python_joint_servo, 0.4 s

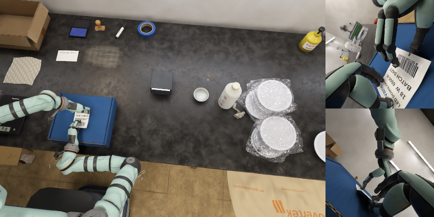R joints 57 25 -77 115 5 -121 129, 489 4 101, 76 -1 -64, 64 0 76, 21, tips 13 22 104, 18 56 106, 4 55 105. L joints 88 40 -79 80 115 -50 -29, 566 1 93, 21 -2 -98, -1 100 -2, 35, tips 12 -15 105, 18 -63 105, 4 -63 105. Torso joints 211. Base. Camera 193 -451 1185, 36 4 -93, 10 -100 0
right.servo_j([0.998, 0.435, -1.344, 2.000, 0.086, -2.118, 2.244])
right.gripper.move(0.021)
right.move_thumb(0.013, 0.022, 0.104)
right.move_index(0.018, 0.056, 0.106)
right.move_middle(0.004, 0.055, 0.105)
left.servo_j([1.535, 0.699, -1.372, 1.404, 2.015, -0.875, -0.513])
left.gripper.move(0.035)
left.move_thumb(0.012, -0.015, 0.105)
left.move_index(0.018, -0.063, 0.105)
left.move_middle(0.004, -0.063, 0.105)
torso.move(0.211)
base.move(0.000, 0.000, 0.000)

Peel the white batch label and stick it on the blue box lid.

right.servo_j([0.997, 0.434, -1.304, 2.024, 0.165, -2.126, 2.210])
right.gripper.move(0.027)
right.move_thumb(0.013, 0.017, 0.104)
right.move_index(0.018, 0.056, 0.105)
left.servo_j([1.523, 0.693, -1.370, 1.394, 2.016, -0.872, -0.528])
left.move_thumb(0.014, -0.015, 0.105)
left.move_index(0.019, -0.063, 0.105)
